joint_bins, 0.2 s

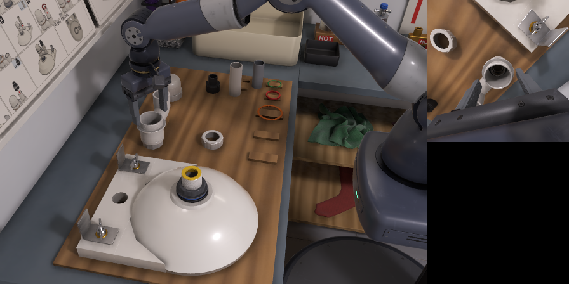R joints 4 64 46 0 71 -150, 679 -48 869, 0 0 -100, 56 83 0, 74. Torso joints 490. Base. Camera 364 744 1494, 14 -75 -65, -98 -21 2

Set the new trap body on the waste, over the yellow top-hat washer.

128 132 129 128 123 126 171 128 128 128 128
